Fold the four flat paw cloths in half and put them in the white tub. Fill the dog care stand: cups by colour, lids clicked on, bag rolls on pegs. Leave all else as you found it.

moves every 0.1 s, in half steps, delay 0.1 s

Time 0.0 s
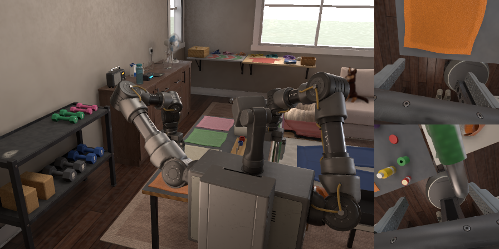C521 R583655570500600500591500458110e609564509 L477676606500600500591500458110e435588563

hold
R500496500 L500496500
R500488500e500488500 L500488500e500488500
R500478500e500476500 L500476500e500476500
R501466497e501464502 L502466499e500464500
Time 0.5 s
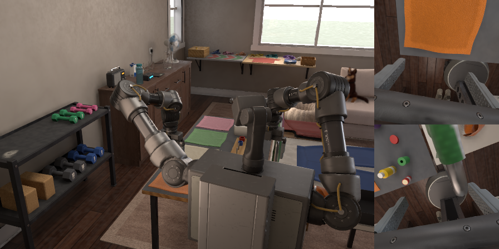C521 R583653570500600500591500458110e609563508 L477675606500600500591500458110e435587563

R501458497e500458500 L501458497e500458500
R500446500e500452496 L500446500e501452497
R500446500e498454496 L500444500e501452497
R500450500e499456498 L500450500e501454497
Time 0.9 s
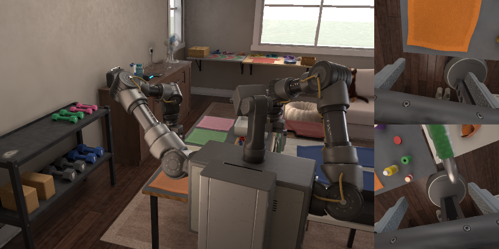C521 R583644570500600500591500458110e609554508 L477665606500600500591500458110e435578563

R500456500e500456500 L500456500e500456500
R500456500e500456500 L500456500e500456500
R500460500e501456502 L500458500e500458500
R500458500e500456500 L502458499e500456500
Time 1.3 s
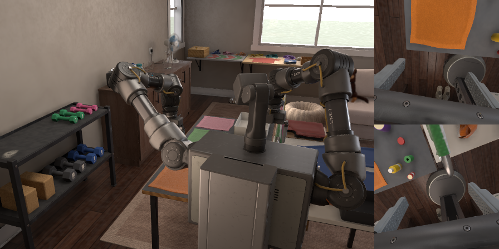C521 R583634570500600500591500458110e609545508 L477656606500600500591500458110e435569563

R502456499e500456500 L502456499e500456500
R502454499e499456498 L500454500e500456500
R500456500e500458500 L500458500e500458500
R500458500e500458500 L500458500e500458500
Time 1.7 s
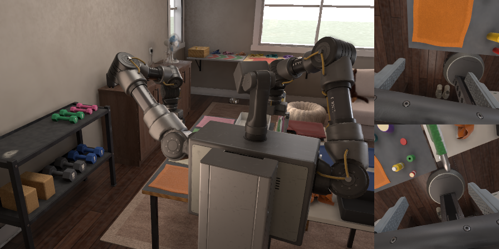C521 R583625570500600500591500458110e609536508 L477647606500600500591500458110e435560562

R500458500e500458500 L500458500e500458500
R500458500e500458500 L500458500e500458500
R500460500e501458502 L502460499e498458501
R502458499e501456502 L501458497e500456500
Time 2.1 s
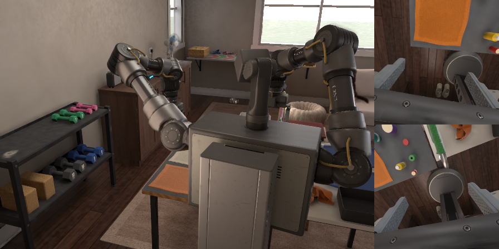C521 R583617570500600500591500458110e609528508 L477638606500600500591500458110e435551562

R501456497e500456500 L500456500e500456500
R499456498e500456500 L500454500e500456500
R500462500e501458502 L500460500e499460503
R500472500e501462506 L500472500e498466505
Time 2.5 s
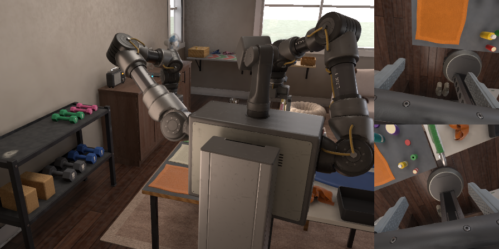C521 R583608570500600500591500458110e609519508 L477629606500600500591500458110e435542563

R500484500e502476504 L500484500e499480503
hold
hold
hold
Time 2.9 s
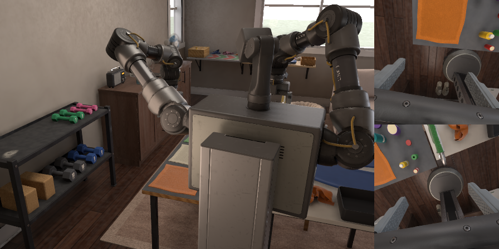C521 R583605570500600500591500458110e609514509 L477627606500600500591500458110e435538563

hold
hold
R525490500504502498500 L519492515504500498500
R549482503507506496500 L541484530507500496500
R575474504512510493500e531482474 L562474546513500495500
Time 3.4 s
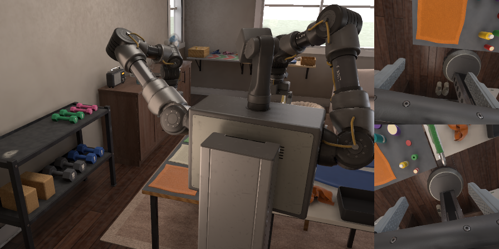C521 R584605570501600501591500458110e610513508 L478626607501600501591500458110e436537564

R591470505513512491500e541482471 L575470555515500494500
R599466505515512490500e542482468 L583466560517500493500
R599464505515512490500e547486470 L581468561517500493500
R597464506515512490500e553492471 L579468562516500491500
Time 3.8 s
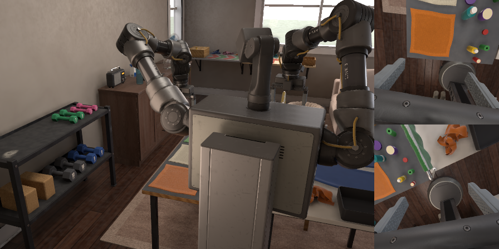C521 R601599571506599510587499451110e617510502 L492620617504599510591500458110e446533568

R594466505515512490500e555496475 L577468562516500491500e545502528
R597466506515512490500e556500476 L580466563518500490500e542514534
R597464506515512490500e550500475 L579466562519500492500e540518535
R599464505515512490500e537496473 L579466562517500493500e545520537
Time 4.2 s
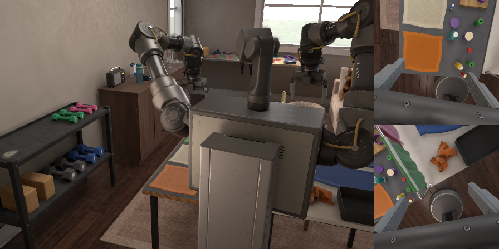C521 R621592573514597519583499444110e629509497 L508614630510597521591500458110e456533574

R593466504515512490500e517488468 L577468558517500493500e550512529
R577472503511510492500e501486472 L564474550514500492500e546504521
R554478503508506493500e493488479 L544480535511500494500e533504514
R528486501e494494489 L521488518e516506509
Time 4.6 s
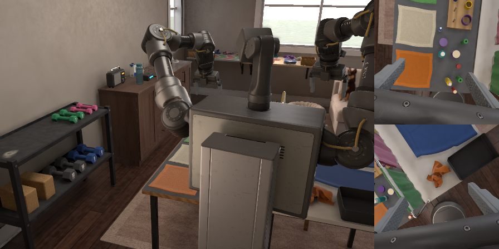C521 R640585574522594527578500437110e634507491 L524608642514594532591500458110e466535580

L506496506
hold
L500500500
hold
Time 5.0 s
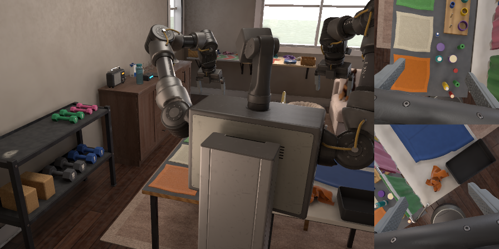C521 R644584574524593528577500437110e633506490 L526606645516593534591500458110e468536581

hold
L496496500
L488494502501500497500
L480490504503498496500
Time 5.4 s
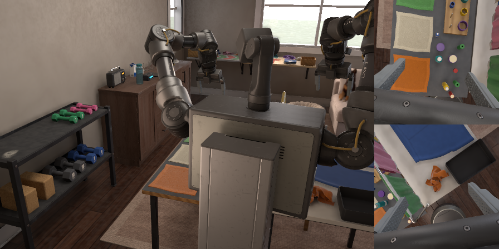C521 R644584574524593528577500436110e633506490 L526606645516593534591500458110e468536581

L471486505502498495500
L463482507501498493500e465494482
L454480507501496490500e456494478
L447478506501496490500e450496475
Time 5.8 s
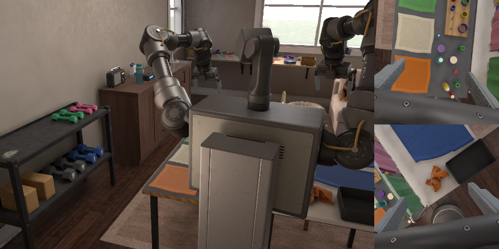C521 R644584574524593528577500436110e633506490 L521603646519592535591497459110e462536579

L441478505502496487500e442502473
L435478506503498485500e433506468
L431480503504498482500e426512465
L429482500503498480500e424518462
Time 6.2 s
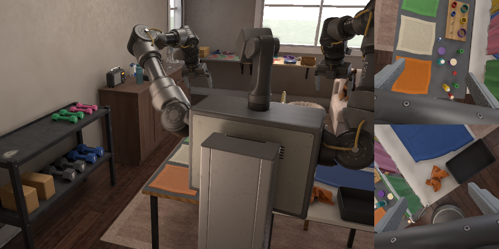C521 R644584574524593528577500436110e633506490 L509599647526589537592489461110e450536573

L428486494502498478500e421526459
L430488493503500476500e417536457
L434494488503502471500e416546455
L441504484503504469500e419556456
